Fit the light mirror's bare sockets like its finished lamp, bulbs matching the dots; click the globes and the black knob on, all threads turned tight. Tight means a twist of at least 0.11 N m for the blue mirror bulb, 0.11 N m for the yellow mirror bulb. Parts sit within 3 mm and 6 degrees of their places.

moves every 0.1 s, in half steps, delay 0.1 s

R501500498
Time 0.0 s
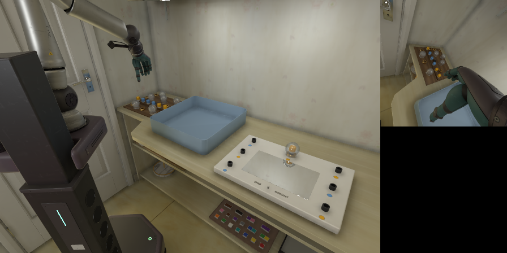C530 R435572509500600500499500600096t515488623i521606624m504606625r487607622l472604602e387477426

B502501497
B506503488
B512505476
B519507463
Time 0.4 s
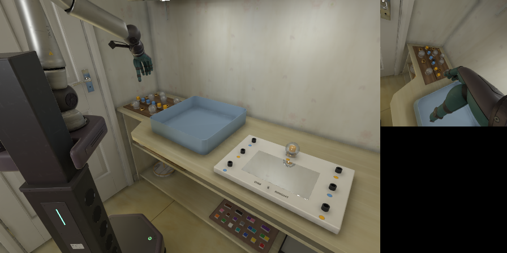C530 R437572509500600500502500600096t515488623i521606624m504606625r487607622l472604602e387477427

R499500502 B525509453
B529511444
B533513437
B536513431
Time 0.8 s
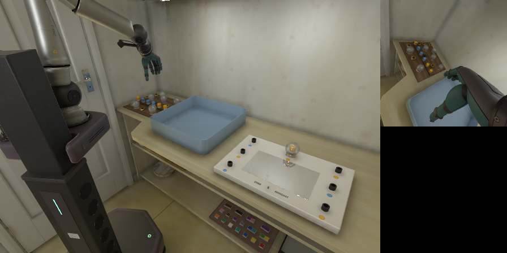C530 R449572511500600500517500599096t515488623i521606624m504606625r487607622l472604602e387477436

B538513427
B539514424
B539514424
B538514427
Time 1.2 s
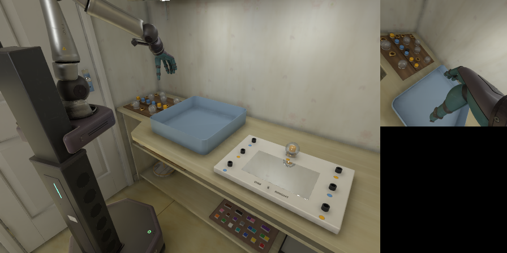C530 R467572511500600500539500592096t515488623i521606624m504606625r487607622l472604602e390477452

B536513432
B533512437
B529510444
B523509454
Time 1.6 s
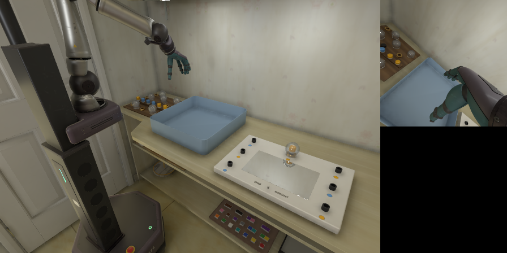C530 R483572508500600500557500582096t515488623i521606624m504606625r487607622l472604602e395477466

B518507465
B512505476
B506503488
hold
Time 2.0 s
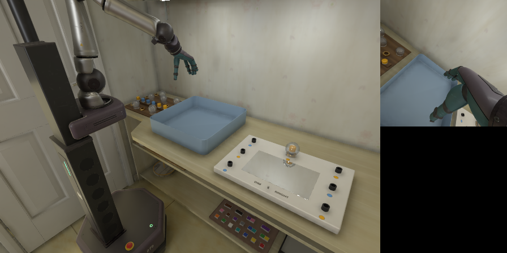C530 R491572505500600500565500576096t515488623i521606624m504606625r487607622l472604602e400477473

hold
hold
hold
hold
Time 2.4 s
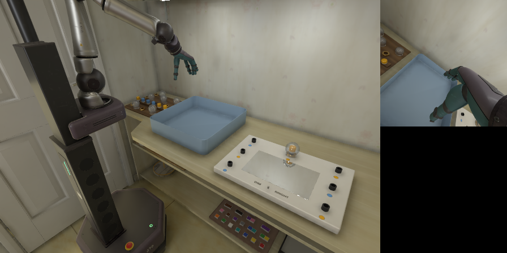C530 R490572505500600500565500576096t515488623i521606624m504606625r487607622l472604602e400477473

hold
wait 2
Ri501500500r500489501l500498501
Ri502500500m501500500r500458494l502476507
Ri502500500m502500500r502437467l506446496
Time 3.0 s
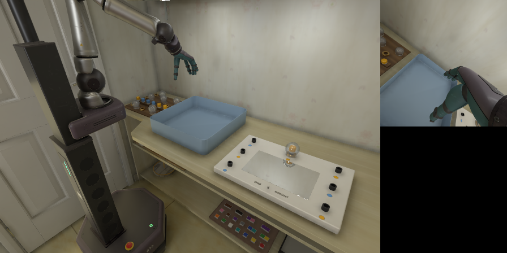C530 R490572505500600500565500576096t515488623i522605624m504606625r487598623l472602604e400477473

Rm502500500r503451448l507440468
Rr502479458l505464455
Rl501490466
Rl500501485
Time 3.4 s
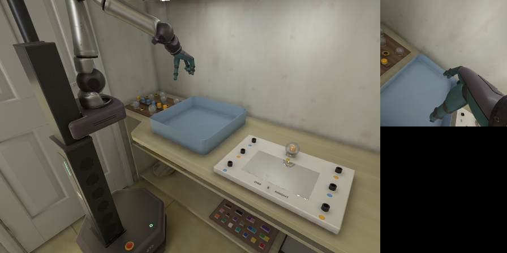C530 R490572505500600500565500576096t515488623i523606624m506606625r490539574l479538576e400477473

Rt500501500i500499500m500499500r500501495
R493490505500498500500t500512501i500485501m500488500l500501497
R481474514500494500500
R459464537500486500500t500514501i501488500m500488500
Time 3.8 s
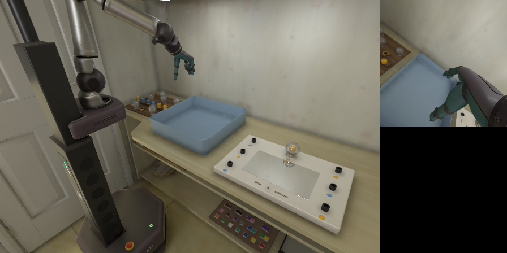C530 R490572505500600500564500576095t515492624i523600625m506602625r490540567l478539560e399477473

R432464561500474500500t500512500i501489500m500488500l501500500
R409472582500462500500t500513500i500488500m500488500
R396482593500456500500t500511500i500495500m500488500
R391488598500454500500t500504500i500495500m500495500
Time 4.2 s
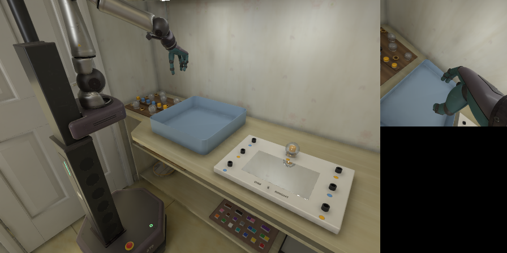C530 R482567513500600500555500584060t515509624i524582625m506585625r490540566l479539560e393476469

R390494599500454500500t500503500m500495500
R389496601502452501500t500503500
R389500601502452501500t501517498i499492499m500491498r500500498l500500498
R389500601502452501500t500506499i499496499m500496499r500500499l500500499
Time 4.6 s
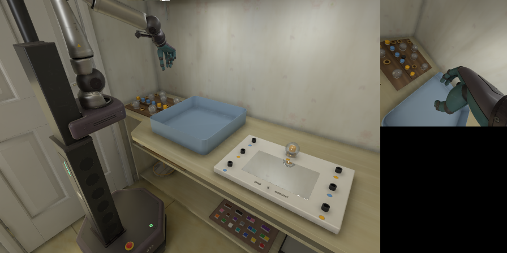C530 R464565529500600500532500595048t515515624i524578625m506578625r490540566l479539560e389476465

R389500601500452500500t500497500i500502500m500502500r500500501l500500501
R389498601500452500500l500500501
R389498601500454500500r500500501
R388500600502454501500
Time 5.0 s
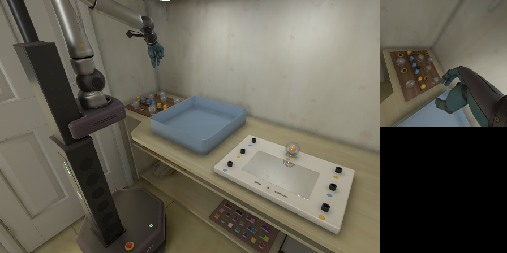C530 R447566546501600499506501600043t515518624i523577625m506576625r490540566l479539560e389476465

R388500600502454501500
R388500600502452501500
R389498601502452501500
R389498601502452501500
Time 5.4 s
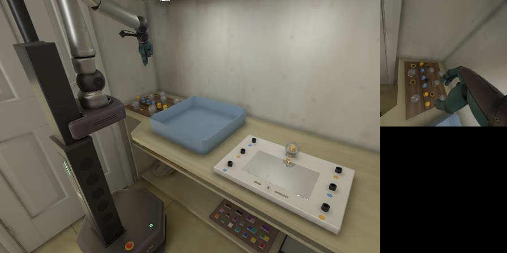C530 R427566565501600500477501597045t515517624i524577625m506577625r490540566l479539560e394476473

R389498601502454501500
R390506599502454501500
R391518598500452500500
R397542592499452502500
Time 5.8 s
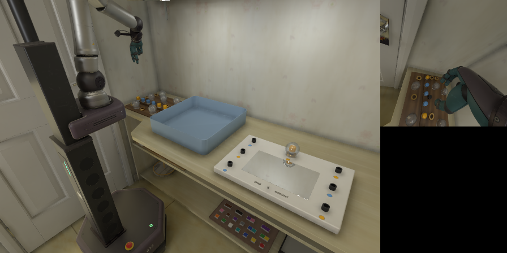C530 R410566581501600500452500588045t515517624i524577625m506577625r490540566l479539560e399478485

R406568583501452503500
R420594570502454501500
R434612557502454501500
R448626544502454501500
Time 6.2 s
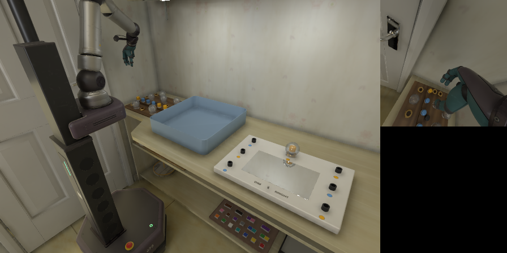C530 R395577595500600499431501572045t515517624i524577625m506577625r490540566l479539560e404485503

R460636535502454501500e545574609
R468642526502452501500e547584606
R475644520502452501500e546592603
R481646514502452501500e529596601
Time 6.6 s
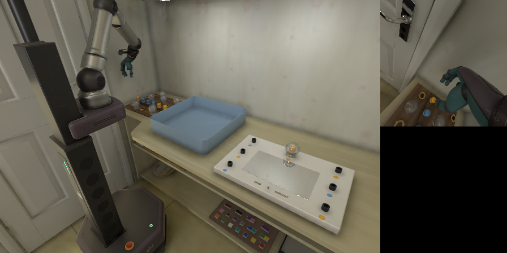C530 R389596601500600499416501555045t515517624i524577625m506577625r490540566l479539560e409494517

R485646510502454501500e515602597
R490646506500454500500e499606593
R494644503500454500500e491610586
R496628500500462500500
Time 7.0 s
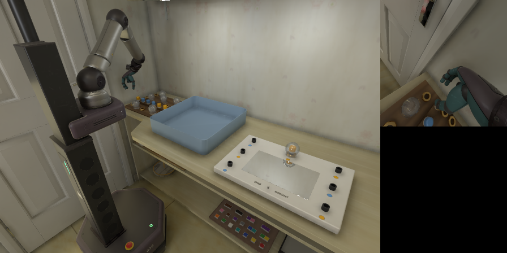C530 R386620603500600500405500531045t515517624i524577625m506577625r490540566l479539560e412509532

R496606498502472501500
R499570497502484501500e492556535
R500538496
hold
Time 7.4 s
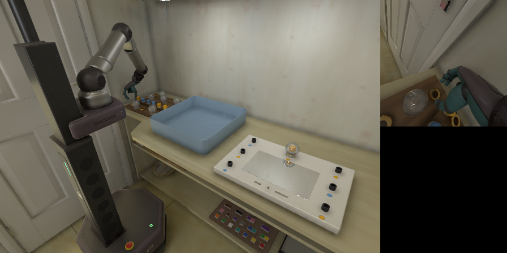C530 R386639604500600500401500513045t515517624i524577625m506577625r490540566l479539560e411524543

hold
R501500498
hold
hold
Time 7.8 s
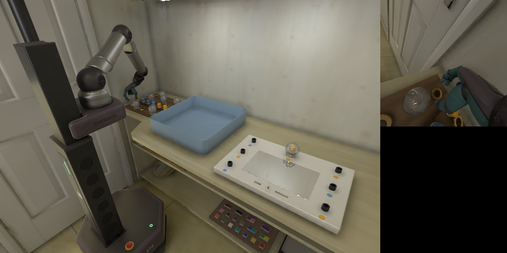C530 R386640604500600500401500513045t515517624i524577625m506577625r490540566l479539560e411525543

R500510500
R499530502
R500544504
R499544502
R500534500501500498500
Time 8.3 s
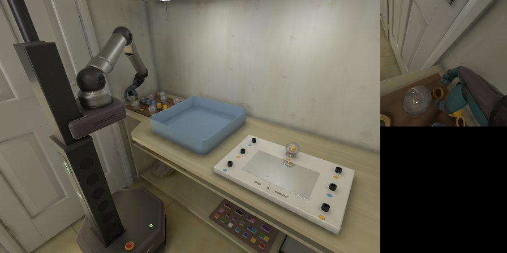C530 R386645604500600500401500512045t515517624i524577625m506577625r490540566l479539560e411529545

hold
hold
hold
hold
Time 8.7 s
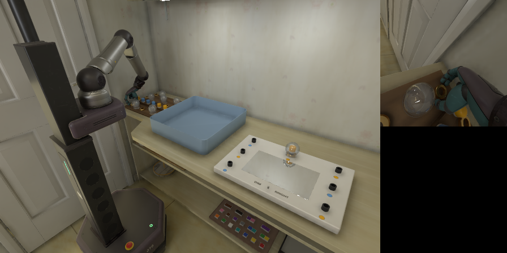C530 R386648604500600500401500512045t515517624i524577625m506577625r490540566l479539560e410531546

hold
hold
R500498496
hold
hold
R500498496
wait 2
Rt500502500i500499500m500499500
Rt500506500i500495500m500496500
hold
Rt500504500i500495500m500496500
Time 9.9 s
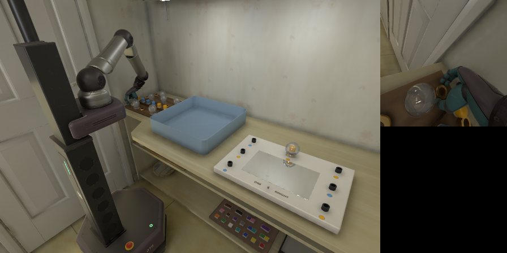C530 R386648604500600500401500512039t515520624i524575625m506575625r490540566l479539560e410530546

Rt500504500i500496500m500496500
Ri500496500m500496500
Rt500499500i500496500m500501500
Rt500501500i500499500m501500500
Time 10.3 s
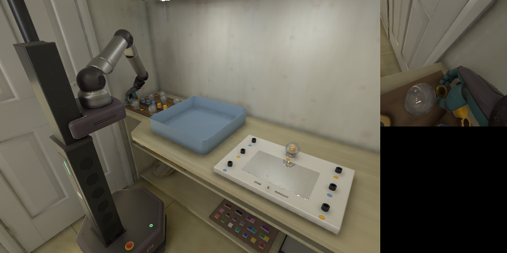C530 R386648604500600500401500512033t515523624i524570625m506572625r490540566l479539560e410530546

Rt500508498i500498499m500497499r500500499l500500499
Rt501515497i499495499m500493499r500500497l501500497
Rt501510498i499496499m500496499
Rt501510498i499495499m500495499r500500497l501501497
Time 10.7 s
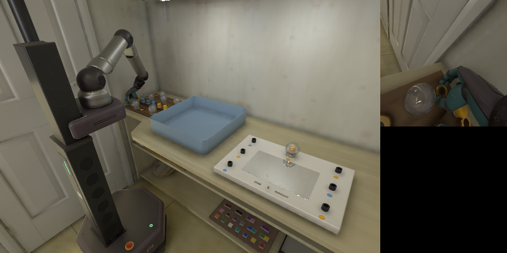C530 R386648604500600500401500512031t515525624i524570625m506571625r490540564l479539558e410530546

R501496498t501510498i499494499r500500497
R501486498t501512498m500494498r500500497l500500498
R501470498i499493499r500500497l500500498
R507442492500506500500t501512497m500493498r500500497l500500498e504458480
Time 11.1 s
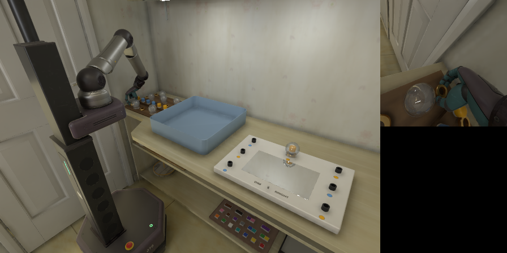C530 R386647604500600500401500513030t515525624i523570625m506571625r490540560l479540554e410529545

R515414485500518500500t501513497r500501497l500501498
R534394471500530500500l500501498
R555390455500540500500t501514497r500501498l500501498
R577404435500544500500r500501499
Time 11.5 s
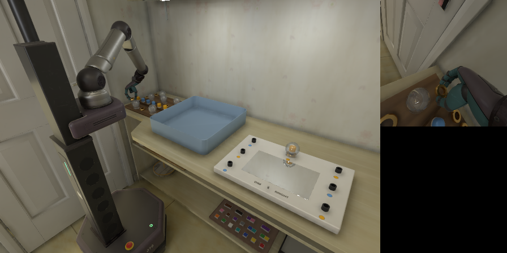C530 R389634602501600500403501523030t515525624i523569626m506571625r490541558l478541552e411520540

R595426422500546500500t501516496i499492498m500492498e538412414
R607450413499546502500i499491498r499501499
R615470408499546502500r499501499
R618484405500546500500r500501499
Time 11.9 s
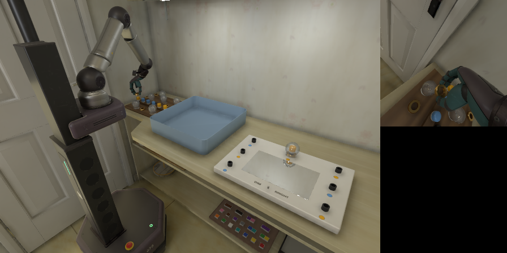C530 R404623590500600500411500546030t515525624i523569625m506570625r490542556l478541551e416505527

R618492405500548500500
R618496405500548500500e545470431
R619498404500546500500e544476433
R619498404500546500500e542480436
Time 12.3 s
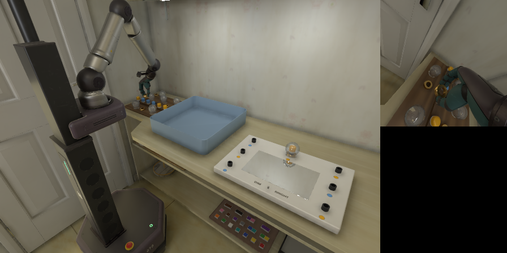C530 R425622574500600500429500570030t515525624i523569625m506570625r490542556l478541551e425497512

R619498404500546500500e537482441
R619498404498546499500e534486443
R619500404498546499500
R617500405498546499500
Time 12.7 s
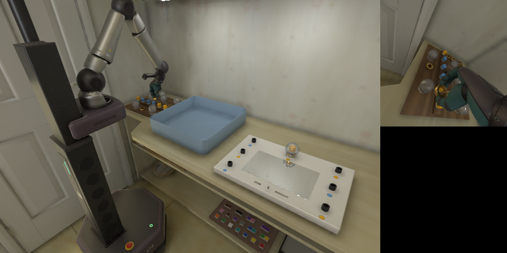C530 R444621558500600500449500586030t515525624i523569625m506570625r490542556l478541551e431495503

R618500405500546500500
R618498405500548500500
R619498404500548500500
R619498404500546500500
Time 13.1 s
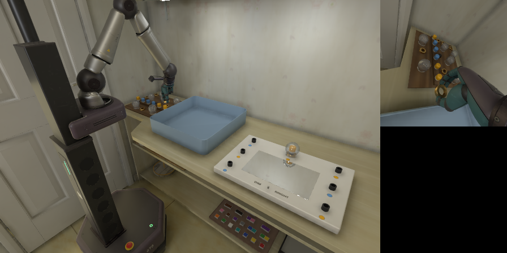C530 R461622546500600500470500595030t515525624i523569625m506570625r490542556l478541551e435494497

R618498405501546498500e534506459
R618500405501546498500e536510460
R618500405500546500500e535512462
R617500405498546499500e534516468
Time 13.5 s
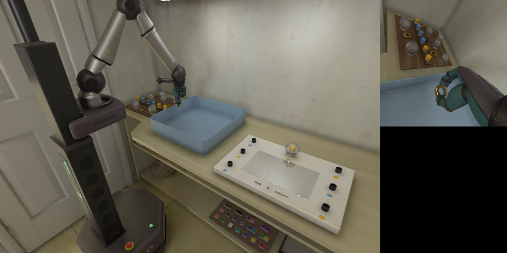C530 R482622529500600501498499600030t515525624i523569625m506570625r490542556l478541551e441496490

R618498405498546499500
R617498405500548500500
R618498405500548500500
R618498405501548498500
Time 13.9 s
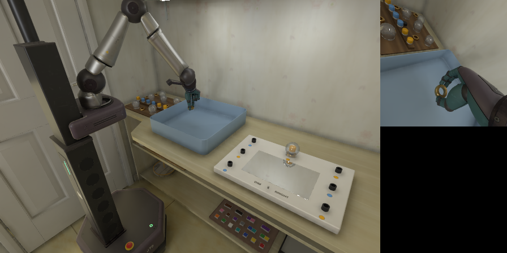C530 R499622516499600500521500598030t515525624i523569625m506570625r490542556l478541551e445498486

R618498405499546497500
R618498405499546497500e540532474
R617498405498546499500
R617498405500546500500
